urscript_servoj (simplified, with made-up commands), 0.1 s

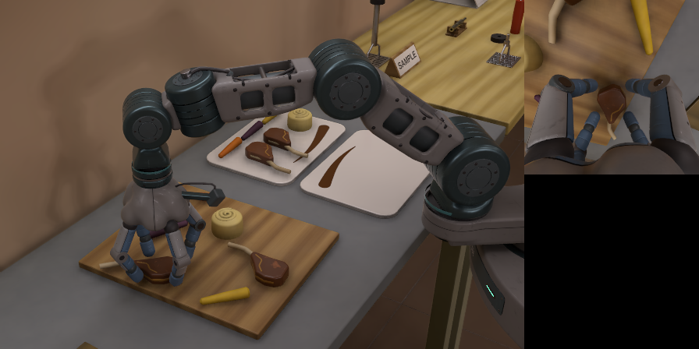R joints -2 -6 45 60 -1 75 -26, 719 75 43, 0 0 -100, 83 56 0, 70, tips 0 -44 157, 44 0 158, 0 44 158, -44 0 158. Torso joints 551. Base. Camera 575 990 772, -2 -85 -53, -100 3 -1
servoj([-0.0375, -0.0974, 0.7879, 1.0406, -0.0104, 1.3132, -0.4499])
rq_move(144)
set_thumb([0.000, -0.044, 0.157])
set_index([0.044, 0.000, 0.158])
set_middle([0.000, 0.044, 0.158])
set_ring([-0.044, 0.000, 0.158])
set_torso([0.551])
set_base([0.000, 0.000, 0.0000])

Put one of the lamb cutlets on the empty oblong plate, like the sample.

servoj([-0.0363, -0.0993, 0.7938, 1.0555, -0.0096, 1.2922, -0.4502])
rq_move(143)
set_thumb([0.000, -0.044, 0.158])
set_index([0.045, 0.000, 0.158])
set_middle([0.000, 0.045, 0.158])
set_ring([-0.045, 0.000, 0.158])
